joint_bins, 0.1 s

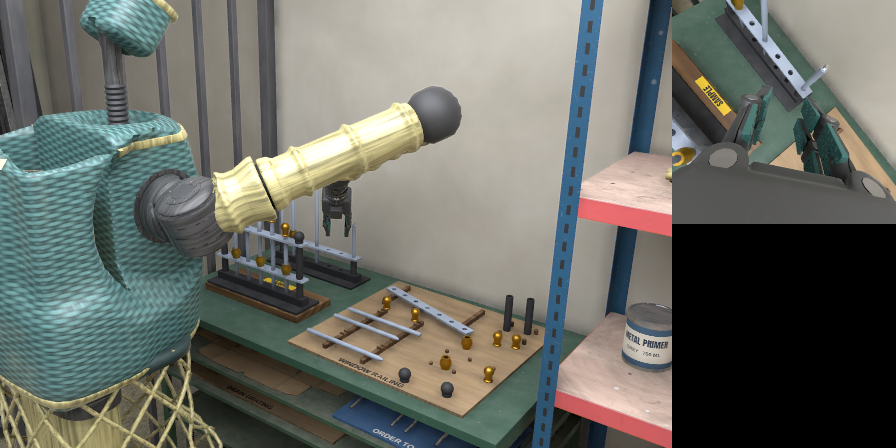R joints 115 32 53 118 -110 -37 55, 722 10 218, 40 35 -84, 65 -76 0, 41. Torso joints 775. Base. Camera -709 -1331 915, 69 65 -33, 69 -73 0

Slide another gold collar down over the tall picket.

131 133 126 133 128 120 140 106 129 128 128 128
